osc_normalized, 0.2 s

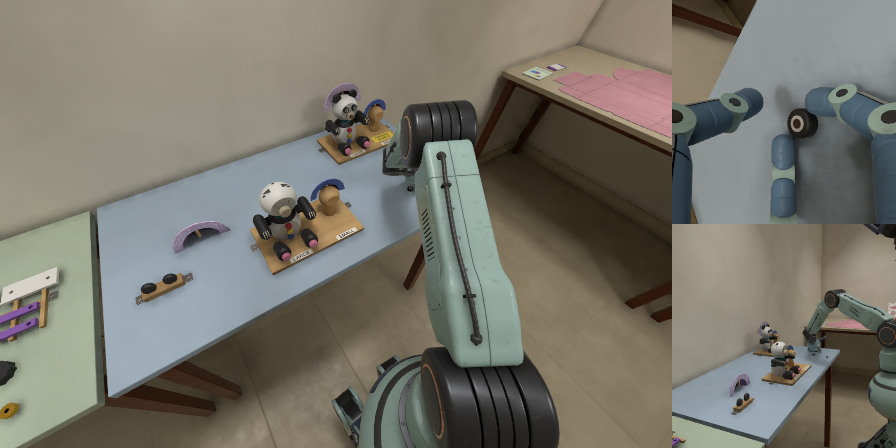R 497 -496 21, 5 -79 -61, -6 61 -79, 33, tips 0 -25 146, 22 12 146, -21 12 146. Base. Head -31 52. Camera 37 171 675, 53 -32 -79, -51 -86 0

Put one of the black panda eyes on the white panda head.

[0.000, 0.000, -0.011, 0.000, 0.000, 0.000, 0.64, 0.000, -0.012, 0.000, 0.015, 0.007, 0.000, -0.013, 0.010, -0.001, 0.000, 0.000, 0.000, 0.000, 0.000]
